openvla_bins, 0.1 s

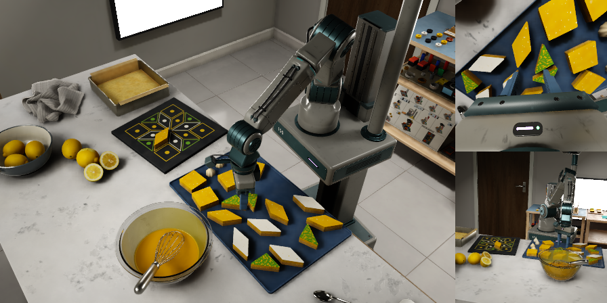R 40 131 1244, -1 74 67, -14 -67 73, 50. Base. Camera 1004, 1 -74 -67

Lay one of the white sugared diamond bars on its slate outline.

141 138 118 127 134 133 117 128 128 128
